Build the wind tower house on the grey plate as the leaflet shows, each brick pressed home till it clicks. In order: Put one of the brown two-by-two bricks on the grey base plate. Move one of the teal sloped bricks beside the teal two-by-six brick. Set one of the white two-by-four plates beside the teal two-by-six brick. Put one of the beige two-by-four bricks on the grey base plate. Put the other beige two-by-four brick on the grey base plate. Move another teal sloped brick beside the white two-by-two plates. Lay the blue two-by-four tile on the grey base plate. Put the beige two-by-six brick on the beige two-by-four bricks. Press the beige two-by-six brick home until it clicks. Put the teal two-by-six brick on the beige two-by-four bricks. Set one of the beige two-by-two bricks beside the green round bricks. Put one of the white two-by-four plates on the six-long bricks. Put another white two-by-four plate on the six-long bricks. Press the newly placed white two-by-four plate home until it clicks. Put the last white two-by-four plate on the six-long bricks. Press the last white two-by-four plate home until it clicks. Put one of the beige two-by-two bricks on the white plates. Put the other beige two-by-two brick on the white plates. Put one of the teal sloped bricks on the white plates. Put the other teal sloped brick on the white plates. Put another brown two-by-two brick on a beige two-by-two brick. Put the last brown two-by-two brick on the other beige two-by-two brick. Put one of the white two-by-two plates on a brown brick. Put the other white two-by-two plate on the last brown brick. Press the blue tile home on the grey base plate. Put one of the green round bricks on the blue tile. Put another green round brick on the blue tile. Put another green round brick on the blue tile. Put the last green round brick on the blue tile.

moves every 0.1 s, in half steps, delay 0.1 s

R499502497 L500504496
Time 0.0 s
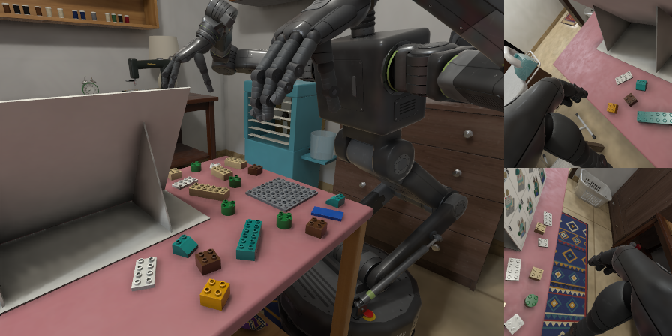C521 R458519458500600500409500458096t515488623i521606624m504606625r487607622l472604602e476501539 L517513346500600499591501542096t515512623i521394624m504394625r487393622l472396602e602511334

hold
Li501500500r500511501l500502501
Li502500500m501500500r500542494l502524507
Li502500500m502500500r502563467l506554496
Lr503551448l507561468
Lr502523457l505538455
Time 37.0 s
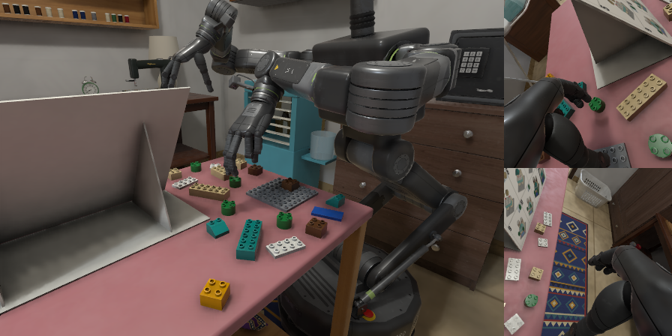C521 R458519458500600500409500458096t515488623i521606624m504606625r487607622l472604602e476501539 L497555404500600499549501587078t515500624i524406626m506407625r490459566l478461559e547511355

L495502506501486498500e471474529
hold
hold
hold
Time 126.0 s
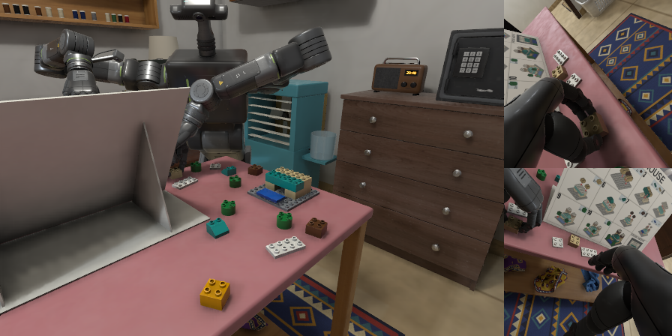C521 R395540443500600500542500409096t515488623i521606624m504606625r487607622l472604602e327504518 L448571435500600500578500562025t515474624i523434625m505434625r490459558l479459553e541495457

L512400494e519436532
L526386481e529440537
L541382467t503465486r500498499
L563404450
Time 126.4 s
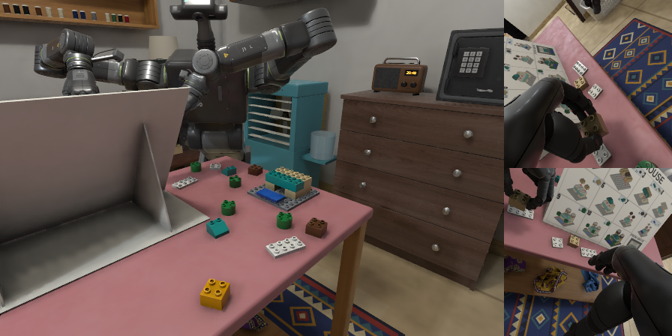C521 R395540444500600500542500409096t515488623i521606624m504606625r487607622l472604602e327504518 L451550432500600500578500562025t515474624i523434625m505434625r490458556l478458551e545485462

L580426434
L594460424500498500500
L600492420e546530513
L588522428
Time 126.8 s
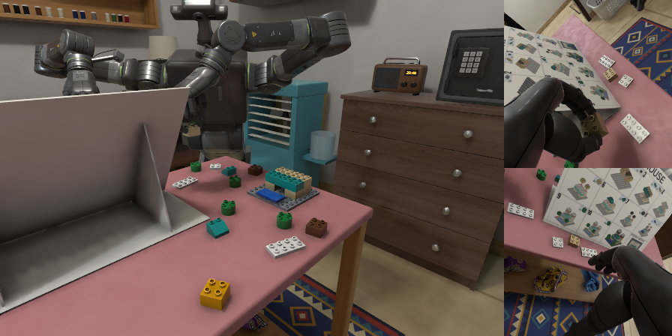C521 R395540443500600500542500409096t515488623i521606624m504606625r487607622l472604602e327504518 L465537421499600500578500563025t515474624i523434625m505434625r490457556l478458551e556485468

L569546444500498498500
L547562463
L531570477
L522574485e508532494
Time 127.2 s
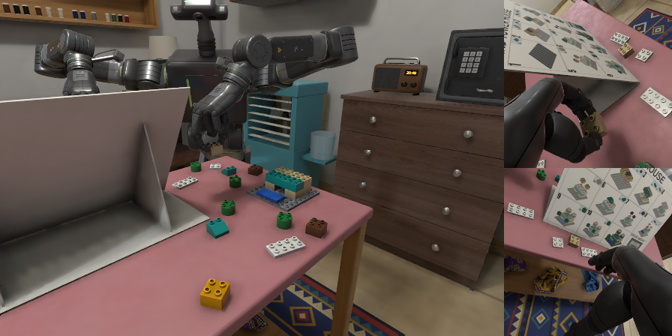C521 R395540443500600500542500409096t515488623i521606624m504606625r487607622l472604602e327504518 L480547408500600501577499564025t515474624i523434625m505434625r490457556l478458551e562493468

L514576492e502528492
L508574496e500526492
L502564500e498524492
L502550502e498518494
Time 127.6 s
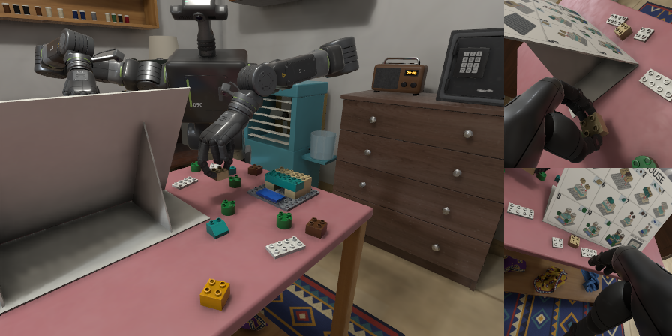C521 R395540443500600500542500409096t515488623i521606624m504606625r487607622l472604602e327504518 L482560406500600500577499564025t515474624i523434625m505434625r490457556l478458551e563499467

L500526502
hold
hold
Lt502465486m501517493
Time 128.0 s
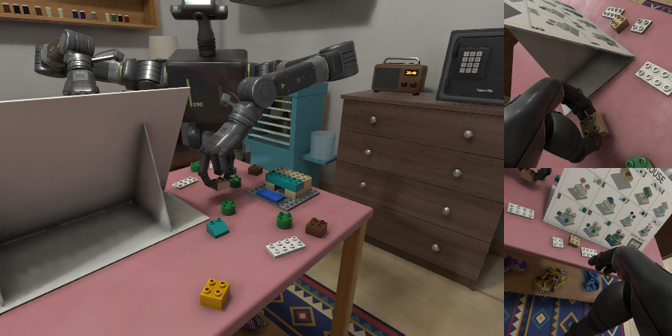C521 R395540443500600500542500409096t515488623i521606624m504606625r487607622l472604602e327504518 L482566406500600500577500564025t515474624i523434625m505434625r490457556l478458551e563502466

L502504502
L502518502
L502532502
L502534502
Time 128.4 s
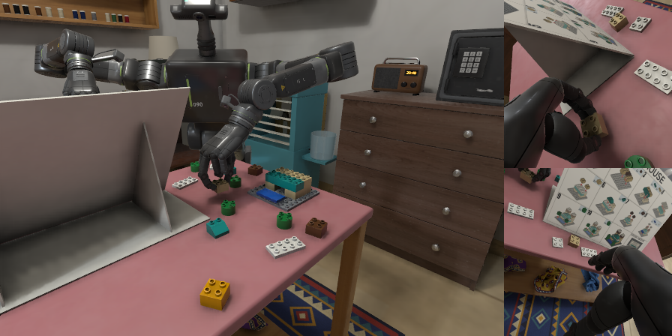C521 R395540443500600500542500409096t515488623i521606624m504606625r487607622l472604602e327504518 L482567406500600500577500564025t513474624i523435625m508434625r490457556l478458551e563503466

L500526502t503473491i499514496m498513495
Lt501490498i500505499m499505499
L500506502t500501500i500499500m501500500
Lt500501500m501499500
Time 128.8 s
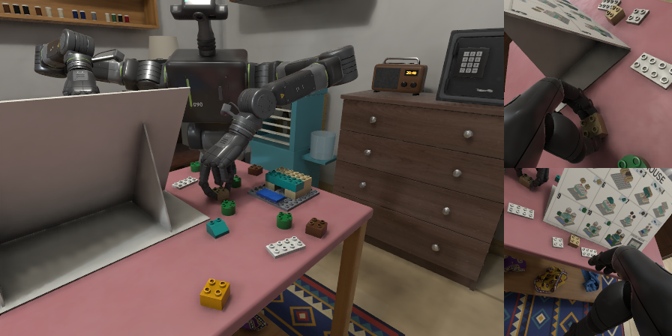C521 R395540443500600500542500409096t515488623i521606624m504606625r487607622l472604602e327504518 L482572406500600500577500564027t513476624i524434626m507433626r490457556l478458551e563505465

Lt500501500i499498500m501498500
L502502502t500501500i499497500m500498500
Lt501504500i500494500m500494500r500501501l500501501
Lt501509500i500490500m499490500r500500503
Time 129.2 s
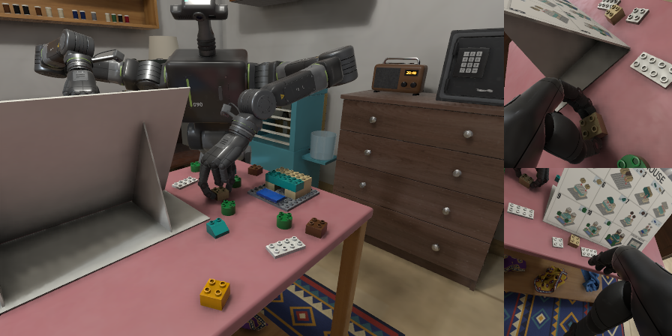C521 R395540443500600500542500409096t515488623i521606624m504606625r487607622l472604602e327504518 L483573406500600500577499564032t513478624i523431626m508431626r490457556l478458551e563505465

Lt502507500m499492500r500501504l501502505
Lt501504500i500495500r500503505l501501504
Lt501500500r500502506l501502504
Lm499500500r500500504l500500504
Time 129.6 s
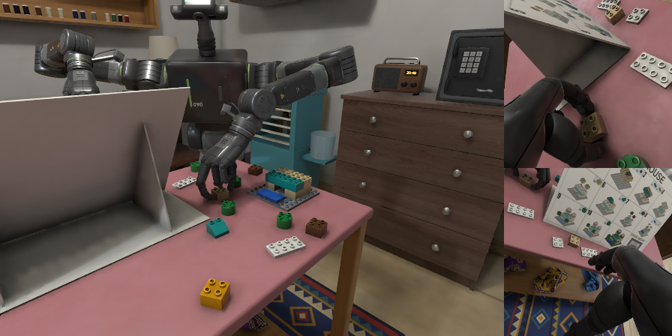C521 R395540443500600500542500409096t515488623i521606624m504606625r487607622l472604602e327504518 L483573406500600500577499564048t515485624i523422626m507422626r490459561l479461555e563505465

Lr500499503l500500504
Lr500500502l500500502
L500498502
L500486502r500501501
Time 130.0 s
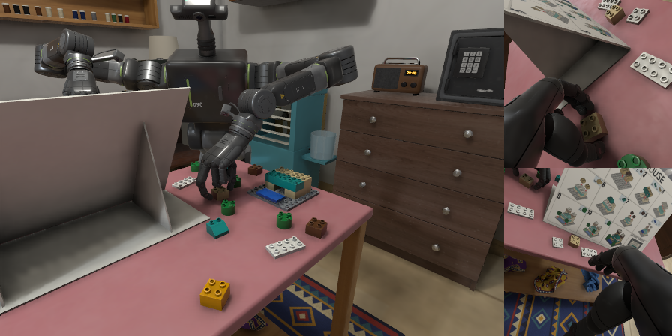C521 R395540443500600500542500409096t515488623i521606624m504606625r487607622l472604602e327504518 L483573406500600500577499564047t515484624i523422626m506422626r490459565l478461559e563505465

L500474502
L502466502
L502468502e500480504
L502478502
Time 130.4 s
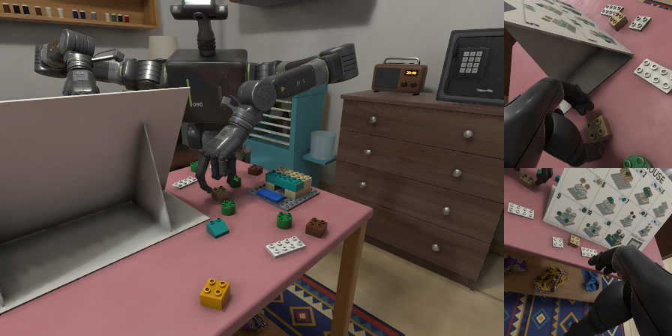C521 R395540443500600500542500409096t515488623i521606624m504606625r487607622l472604602e327504518 L482567406500600500577500564047t515484624i523422626m506422626r490460566l478461559e563503466

hold
hold
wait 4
Lt500501500i500499500m500501499
Lt500507501i499492501m499511495
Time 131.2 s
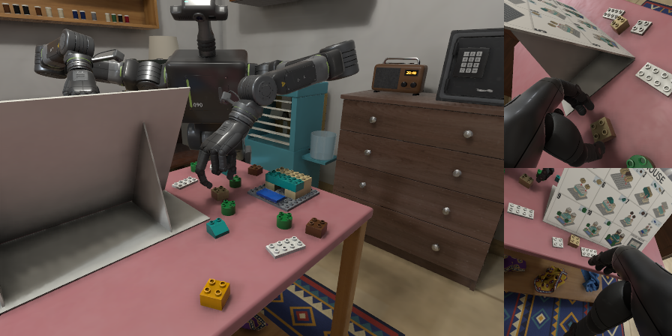C521 R395540443500600500542500409096t515488623i521606624m504606625r487607622l472604602e327505518 L483565406500600500577500564047t515484624i523422626m506422626r490460566l478461559e563502466

Lt500516501i496482501m499526480
Lt500523499i494479499m500532461
Lt500521498i494482497m500520461
Lm501509474
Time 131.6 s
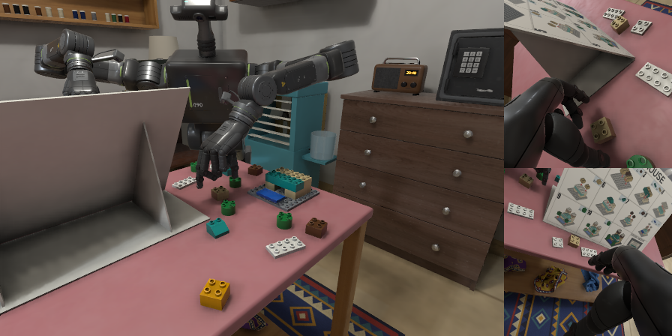C521 R395540443500600500542500409096t515488623i521606624m504606625r487607622l472604602e327505518 L483565406500600500577500564058t515499625i520405627m505449604r490460566l478461559e563502466

Lm501501488
Li499499500m501501494
Lm500500496
L504492496500496502500
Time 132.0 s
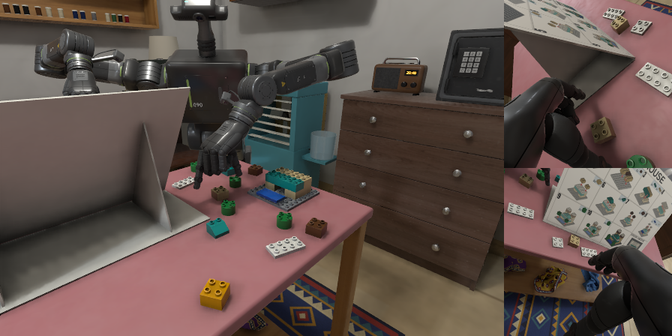C521 R395540443500600500542500409096t515488623i521606624m504606625r487607622l472604602e327505518 L483565406500600500577500564071t515512623i516395624m506456576r490460566l478461559e563502466

L510476490500490502500
L525474469500476500500t500489502i499505501
L545486443500456500500t500484501i499510501
L558502423500440500500t500484498i500511500e482478494
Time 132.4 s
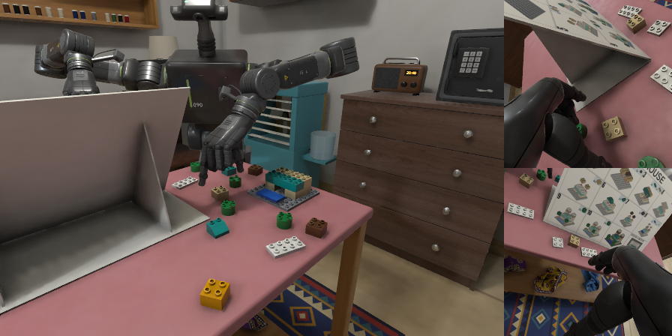C521 R395540444500600500542500409096t515488623i521606624m504606625r487607622l472604602e327505518 L486561401500600500569500572063t515507624i515401626m506457574r490460566l478461559e564500467

L566508410498432500500t500488492i500507499
L568510408498428500500t501488484i500508491
L568512408498428500500t501491485i501511483
L568512408498428498500t501490490i501511484
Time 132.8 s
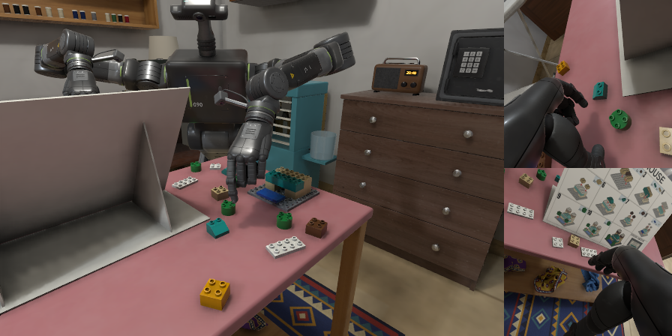C521 R395540443500600500542500409096t515488623i521606624m504606625r487607622l472604602e327504518 L499562383499600500528500596036t516487613i515415621m506457574r490460566l478461559e559497464

L568512408498428498500t501489496i501509490e435506466
L566512410498430500500t500493499i501510497e425514462
L564514414498434500500i501506500
L552524433500446498500i501505500
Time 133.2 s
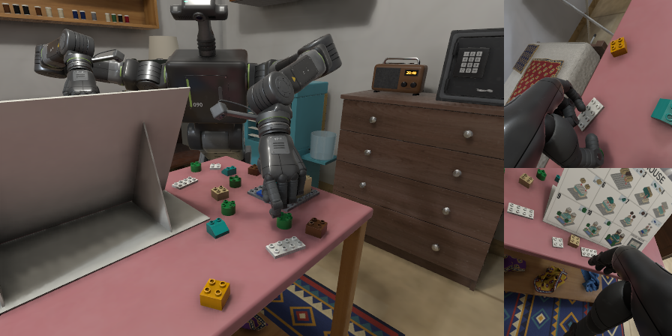C521 R395540443500600500542500409096t515488623i521606624m504606625r487607622l472604602e327504518 L513565364499600500479500598019t517477606i517428608m506457574r490460566l478461559e548499458

L531534459500466498500i500503500
L514534482498484500500
L506520496498494500500t500501500
Lt501496499i501505499m500500499r500500499
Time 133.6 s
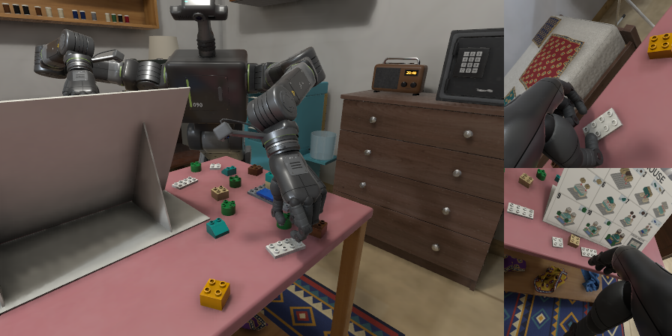C521 R395540443500600500542500409096t515488623i521606624m504606625r487607622l472604602e327505518 L518570356499600500459500591017t516476606i517432608m506457574r490460566l478461559e536508453

L500502502t501498500i500501500m500499500r500500501
Lt500497499i500503499m500499500r499500500
L500506502t500499500i499498500m500500501r500500501
L500516502500494500500
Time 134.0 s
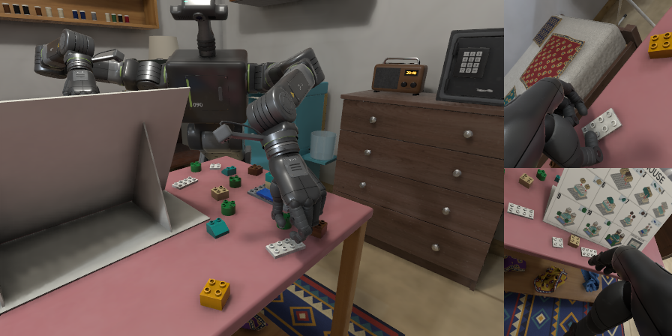C521 R395540444500600500542500409096t515488623i521606624m504606625r487607622l472604602e327505518 L518570356500600500458500591014t517474606i517434607m506456574r490460566l478461559e536508452

L500530502500490498500
L500534502i500499500
L500530502
L500516502
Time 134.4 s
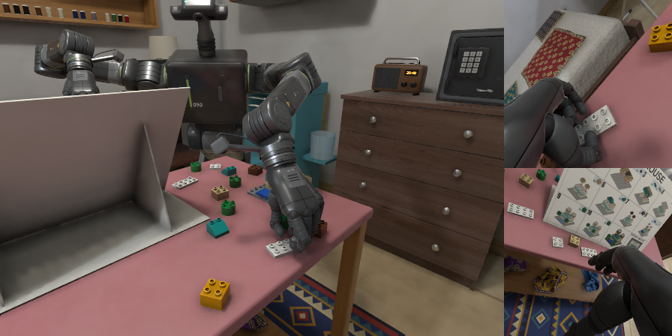C521 R395540443500600500542500409096t515488623i521606624m504606625r487607622l472604602e327505518 L518576356501600500454500589014t517473606i517432607m506457575r490460566l478461559e534511452

hold
hold
L502502504t500498500i500502500
Lt500496500i500505500
hold
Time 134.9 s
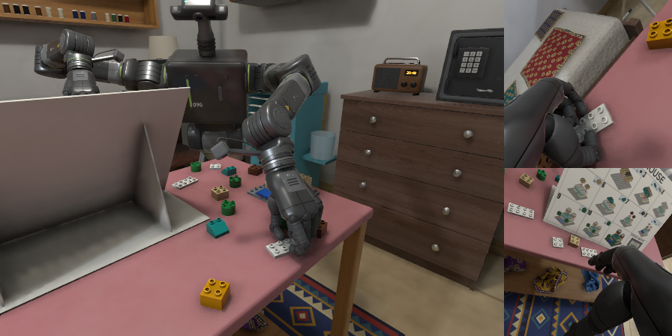C521 R395540443500600500542500409096t515488623i521606624m504606625r487607622l472604602e327505518 L518577356501600500454500589013t517473606i517432607m506457575r490460566l478461559e533512452

Lt501497500i501505500
Lt501498499i501503499m500500499r500500499
Lt501495497i501506497m500500497r500500497l501499498
Lt500491496i501508496
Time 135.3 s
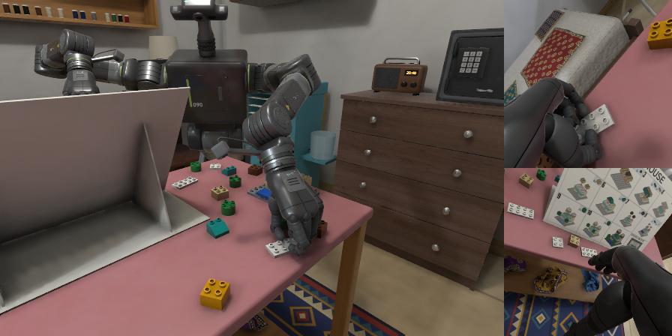C521 R395540443500600500542500409096t515488623i521606624m504606625r487607622l472604602e327505518 L518577356501600500454501589009t518470606i518436608m506457574r490460566l478461559e534512452

Lt501491497i501508497m500500497r500500497l501499497
Lm500500497r500500497
Lm500500497r500500497l500500498
Lt501491496i502510496m500500497r500500497l500500498
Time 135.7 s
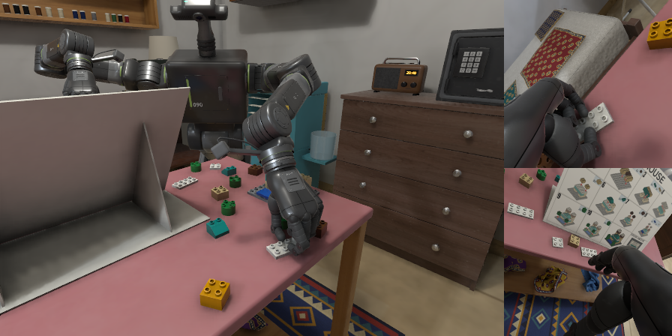C521 R395540444500600500542500409096t515488623i521606624m504606625r487607622l472604602e327505518 L518577356501600500455501589007t518469606i518437608m506457570r490460562l479460556e534512452

Lm500500497r500500497l500500498
L502490506
L502466512500498500500m500500497r500499497l500499498
L507448532500494500500t500492496i501508495m500500497l500499498
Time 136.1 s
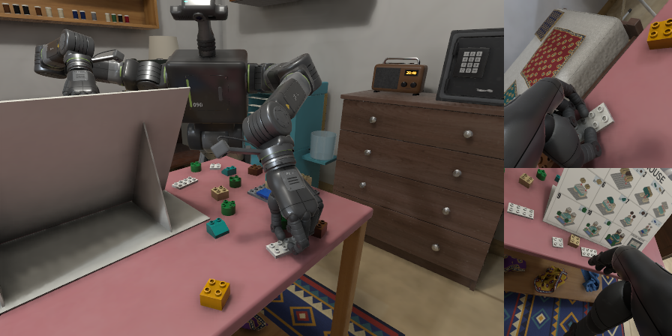C521 R395540443500600500542500409096t515488623i521606624m504606625r487607622l472604602e327505518 L518576357501600500454500589007t518469607i518437608m506457566r490460559l479460553e534512452

L510444566500490502500t500495498i501506497
L514452598500486502500t500496498i501505498m500499498r499499499l500499499
L517464620500482500500t500495497i501506497
L519476632502478500500t500494497i501507497m500499499r500499499
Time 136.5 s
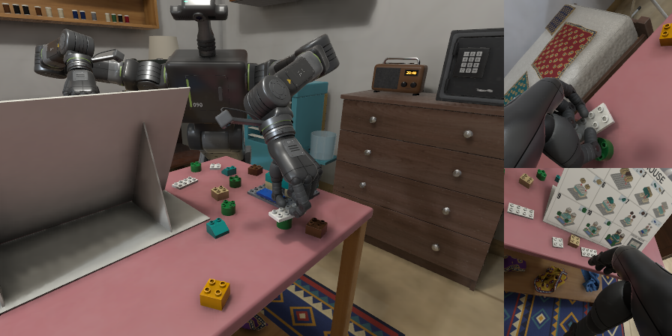C521 R395540444500600500542500409096t515488623i521606624m504606625r487607622l472604602e327505518 L520565371500600499448501585007t518469607i518438608m506456563r490459557l478459551e546500457

L519480638502478500500t500493496i501508496r500499499
L519482636502478500500t501492496
L519482634502480500500t501491496i502509495r500499499e565486552
L517490622502482500500e551492545
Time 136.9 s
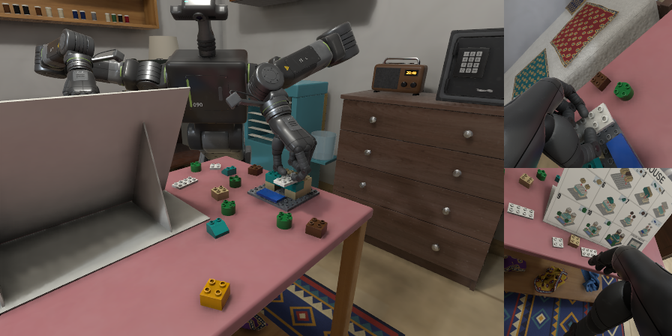C521 R395540443500600500542500409096t515488623i521606624m504606625r487607622l472604602e327505518 L523561398500600499435501576007t518469606i518438608m506455563r490458556l478458551e562491468

L512512588502486500500t500490496i502510495
L507530552504492500500
L505524522
L502510508502498500500
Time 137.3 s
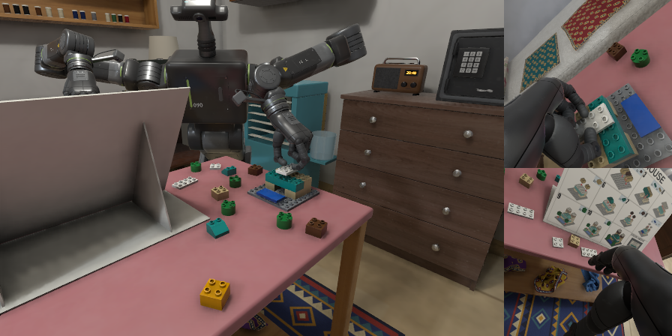C521 R395540443500600500542500409096t515488623i521606624m504606625r487607622l472604602e327505518 L525563413500600499430501571007t518469607i518438608m506455563r490457556l478458551e570492475

hold
hold
L500506504502504500500
L498512504500506500500
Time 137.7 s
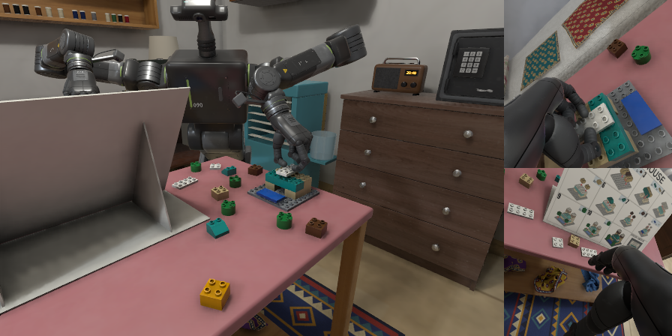C521 R395540443500600500542500409096t515488623i521606624m504606625r487607622l472604602e327505518 L525563414500600500429501571007t518469607i518438608m506455563r490457556l478458551e570492475

L500516504500506500500
L500514502
L500510502
hold
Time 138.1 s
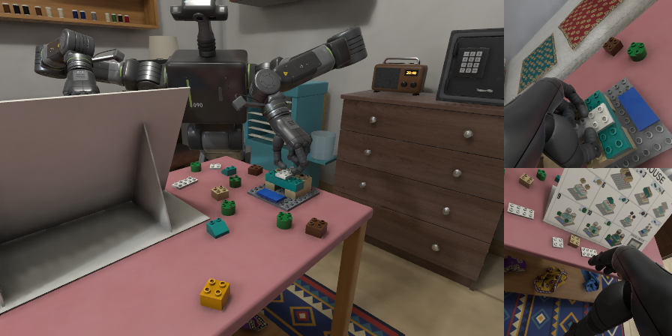C521 R395540443500600500542500409096t515488623i521606624m504606625r487607622l472604602e327505518 L525565414501600500432500573007t518469607i518438608m506455563r490457556l478458551e570493475

hold
L500516502
L500526502
L500534502
L502538502
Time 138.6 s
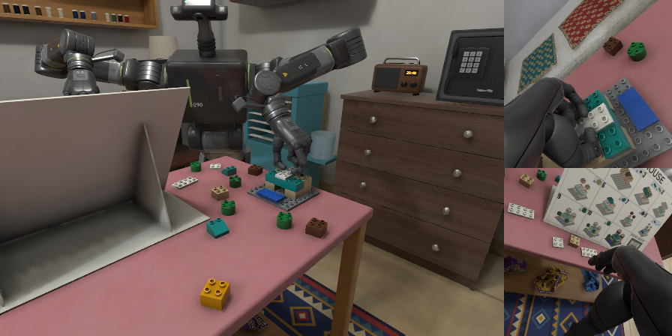C521 R395540444500600500542500409096t515488623i521606624m504606625r487607622l472604602e327505518 L525566414501600499431501573008t517469606i518437607m506455563r490457556l478458551e570494474

L502534502
L502534502
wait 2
L502524502
L502516502
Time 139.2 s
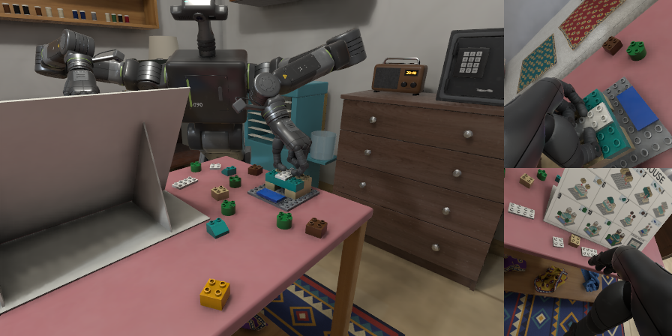C521 R395540444500600500542500409096t515488623i521606624m504606625r487607622l472604602e327505517 L525566414500600498431502573008t517469605i518437606m506455563r490457556l478458551e571494474

L502508502
L500500502502500500500t500493498i501508498
L500500502t500497499i500502499
Lt500500499i500499499
